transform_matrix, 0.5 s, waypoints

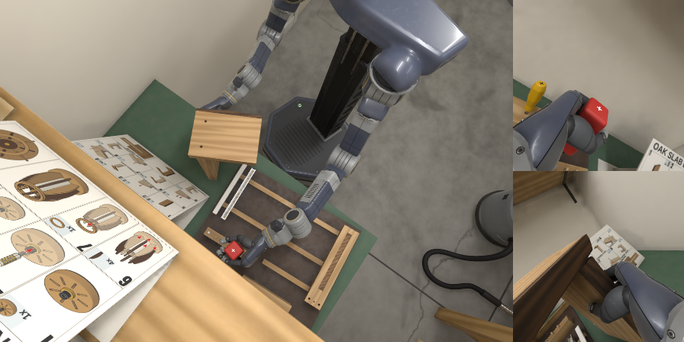R 549 -21 1067, 62 72 -32, 77 -64 4, 22, tips 16 25 125, 22 62 125, 4 62 126, -13 61 122, -27 60 109. L 712 309 1096, 67 -70 -25, -72 -69 -1, 10, tips 15 -28 122, 20 -59 123, 4 -47 121, -12 -53 121, -27 -70 109. Base. Camera 632 376 2103, -14 -20 -97, -82 57 0
right matrix: 0.178 0.767 0.617 0.549 0.271 -0.641 0.719 -0.021 0.946 0.039 -0.322 1.067; gripper: 0.022; thumb: 0.016 0.025 0.125; index: 0.022 0.062 0.125; middle: 0.004 0.062 0.126; ring: -0.013 0.061 0.122; little: -0.027 0.060 0.109
left matrix: 0.168 -0.723 0.671 0.712 -0.189 -0.691 -0.698 0.309 0.968 -0.010 -0.252 1.096; gripper: 0.010; thumb: 0.015 -0.028 0.122; index: 0.020 -0.059 0.123; middle: 0.004 -0.047 0.121; ring: -0.012 -0.053 0.121; little: -0.027 -0.070 0.109
base: 0.000 0.000 0.000

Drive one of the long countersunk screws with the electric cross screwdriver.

right matrix: 0.184 0.766 0.616 0.548 0.267 -0.642 0.719 -0.021 0.946 0.032 -0.322 1.068; gripper: 0.007; thumb: 0.022 0.065 0.108; index: 0.020 0.043 0.118; middle: 0.004 0.055 0.123; ring: -0.013 0.057 0.121; little: -0.028 0.058 0.108
left matrix: 0.169 -0.723 0.670 0.712 -0.192 -0.691 -0.697 0.308 0.967 -0.011 -0.255 1.096; gripper: 0.000; thumb: 0.015 -0.050 0.116; index: 0.020 -0.050 0.121; middle: 0.004 -0.047 0.123; ring: -0.012 -0.048 0.119; little: -0.025 -0.067 0.109
